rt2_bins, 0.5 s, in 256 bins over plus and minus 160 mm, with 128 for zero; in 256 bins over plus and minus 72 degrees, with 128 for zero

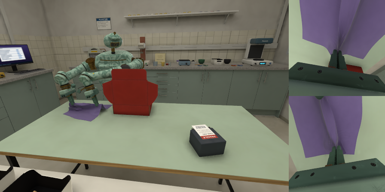R 546 -209 65, 3 23 -97, 100 -5 1, 3. L 550 -11 65, 3 27 -96, -100 5 -1, 3. Base. Camera 1456 472 487, -93 -12 -35, -13 99 -2

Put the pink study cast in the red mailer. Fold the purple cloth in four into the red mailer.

0 156 153 175 125 113 154 255 115 138 175 116 112 153 255 128 128 128
